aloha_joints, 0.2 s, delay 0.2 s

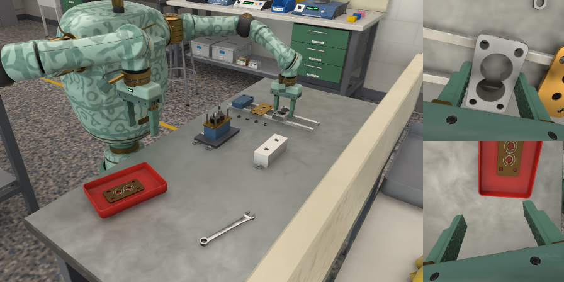R joints 122 53 -99 112 -112 114 -72, 451 -243 212, 0 0 -100, -100 -4 0, 74. L joints 100 59 -106 85 118 -89 -36, 528 398 31, 0 0 -100, -100 -4 0, 54. Torso joints 290. Base. Camera 1075 -732 629, -54 67 -51, 78 63 0
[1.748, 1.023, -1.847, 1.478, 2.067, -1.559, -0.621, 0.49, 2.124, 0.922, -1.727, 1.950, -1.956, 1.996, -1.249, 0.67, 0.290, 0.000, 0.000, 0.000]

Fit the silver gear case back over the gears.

[1.793, 1.036, -1.839, 1.500, 2.106, -1.622, -0.591, 0.39, 2.124, 0.923, -1.727, 1.951, -1.956, 1.996, -1.249, 0.67, 0.290, 0.000, 0.000, 0.000]
